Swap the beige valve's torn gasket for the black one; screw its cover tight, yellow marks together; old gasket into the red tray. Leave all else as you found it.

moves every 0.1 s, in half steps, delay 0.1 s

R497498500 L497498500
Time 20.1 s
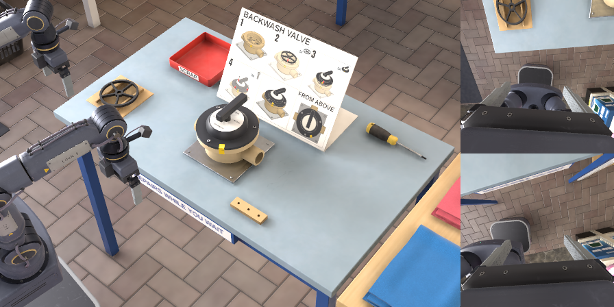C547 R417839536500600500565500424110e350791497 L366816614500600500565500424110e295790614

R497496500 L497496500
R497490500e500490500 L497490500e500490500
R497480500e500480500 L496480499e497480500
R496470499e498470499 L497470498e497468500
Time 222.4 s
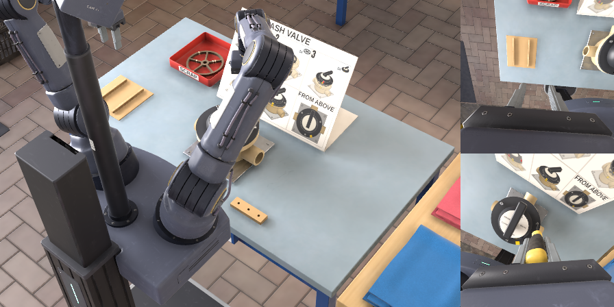C547 R500826609500600499598500482029e509739537 L399813652500600500577500436046e364728587

R498504499501624498500
R500504500500622500500
R499504502500624500500
R499504502501624498500
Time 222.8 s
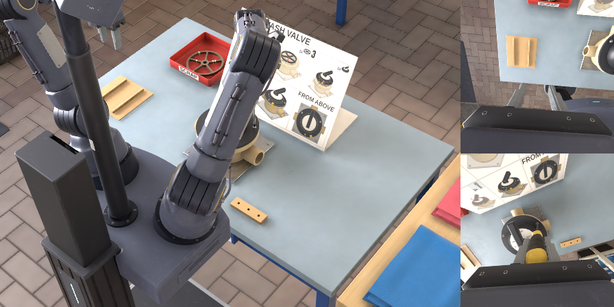C547 R500826610500600499547500412029e503736538 L398813652500600500577500436046e364728587

R500504500501622498500e475492507
R500504500501622498500
R500504500501624498500
R500504500501614498500
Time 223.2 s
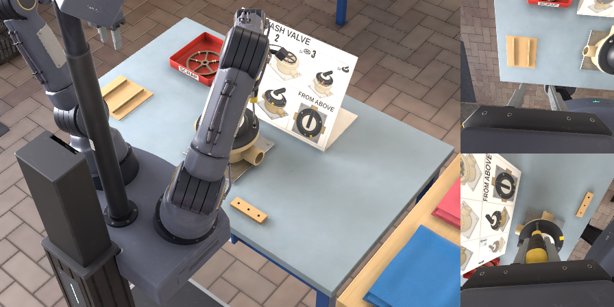C547 R500826610500600499462499408029e497734539 L398813652500600500577500436046e364728587

R501504498501576498500
hold
hold
hold
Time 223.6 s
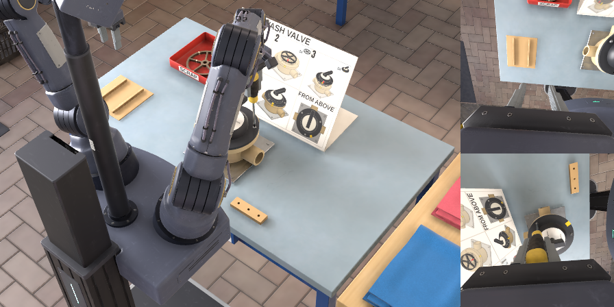C547 R500826610500600499426500433029e493733540 L398813652500600500577500436046e364728587

R501496498
R501488498500492500500
R500488497500452500500
R496494495502406501500
R497498493502382501500
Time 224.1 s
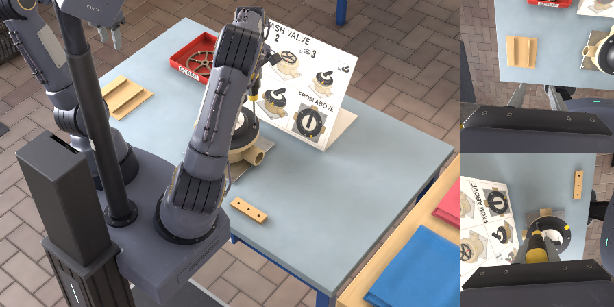C547 R500825610500600499443500418029e493733540 L398813652500600500577500436046e363728586

R499498494500378500500
R501498496500380500500e533512492
R501498496500378500500
R502498494500378500500
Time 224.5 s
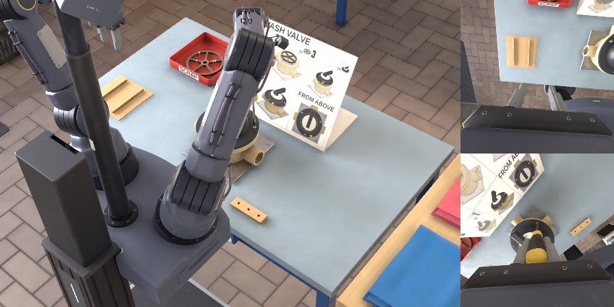C547 R499825610500600500529500404029e499735538 L398813652500600500577500436046e363728586

R501498496500380500500
R501500496500378500500
R502500497500380500500
R502498497500376500500
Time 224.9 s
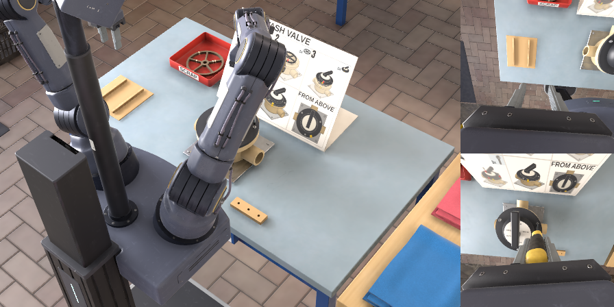C547 R500825609500600500587500451029e505737536 L398813652500600500577500436046e363728586

R502498497500378500500
R502498497500378500500e536520499
R501500498500380500500
R503500500500378500500
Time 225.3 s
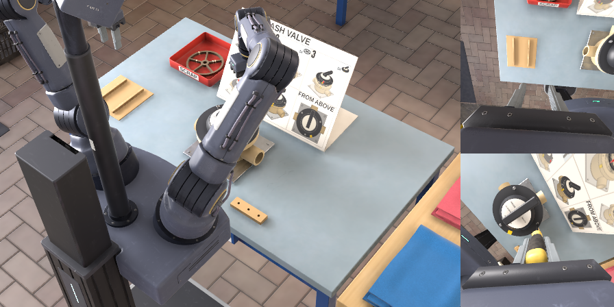C547 R500825609500600500587500549029e511740536 L398813652500600500577500436046e363728586

R502500501500378500500
R502498501500380500500
R500498500500376500500
R500498500500376500500
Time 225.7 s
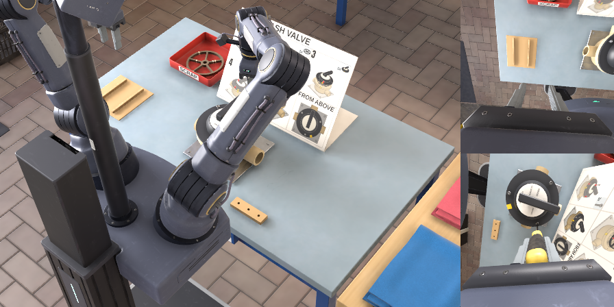C547 R501825610500600500518500598029e517745536 L398813652500600500577500436046e364727586

R498498499500376500500e530530502
R497498500502378501500
R498498499502386501500
R498498499500428500500
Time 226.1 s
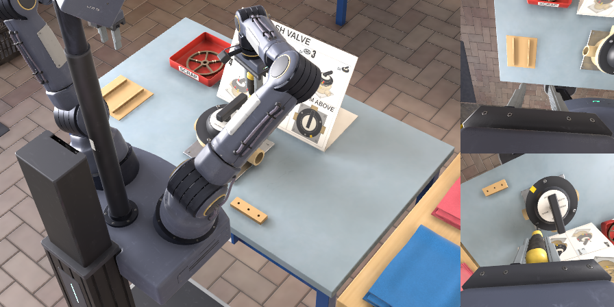C547 R501825610500600500434500575029e523751537 L398813652500600500577500436046e363728586

R498500499500472500500
R498498499500494500500
R500498497
hold
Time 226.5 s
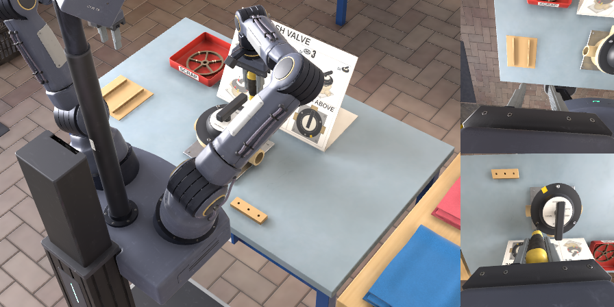C547 R501825610500600500419500559029e525752537 L398813652500600500577500436046e363728586

hold
R500500497
R500504497
R500508497
R500510497500508500500
R500506497500550500500
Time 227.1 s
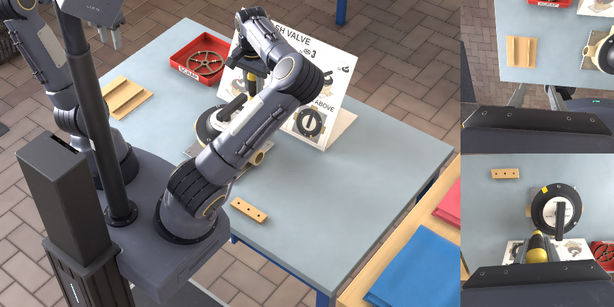C547 R501825610500600500419500559029e525753537 L398813652500600500577500436046e363728586

R501506496500594500500
R501506496500616500500
R499504494500624500500e478478499
R499504494500626500500
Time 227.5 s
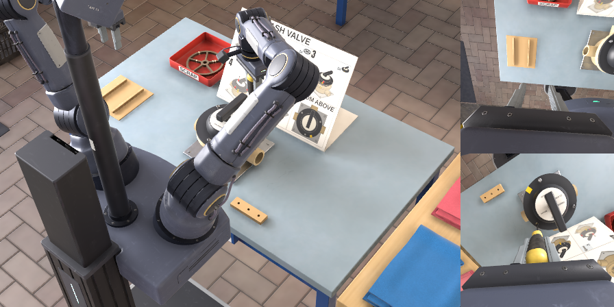C547 R501826610500600500452500588029e521749537 L398813652500600500577500436046e364727586

R499504494500626500500
R498504496500624500500
R498504496500624500500
R498504496500624500500
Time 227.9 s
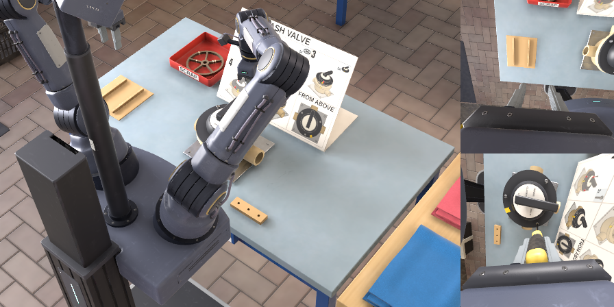C547 R501826609500600500549500587029e516744536 L398813652500600500577500436046e364727587

R498504496500622500500
R497504498500622500500e476486502
R497504498500624500500
R497504498501624498500
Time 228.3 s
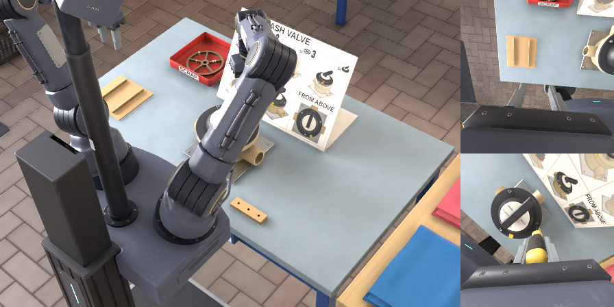C547 R500826609500600500599500516029e510740537 L398813652500600500577500436046e364727587

R497504498501622498500
R498504499501626498500
R498504499500622500500
R500504500500622500500
